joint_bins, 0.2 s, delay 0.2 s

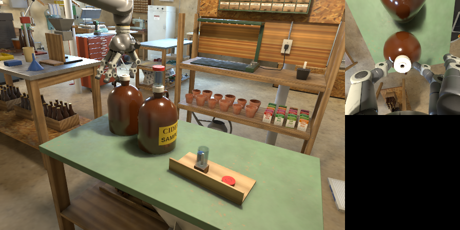R joints -55 66 -63 71 32 90 146, 681 270 269, 0 0 -100, -100 -3 0, 53, tips 0 -39 176, 30 108 169, 0 37 178, -30 111 168. Torso joints 903. Base. Camera 121 -600 538, 65 64 -41, 72 -69 4

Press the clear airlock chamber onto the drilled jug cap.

128 124 127 127 123 133 128 86 128 128 128 128 128 128 128 128 128 128 129 127 128 128 128 128
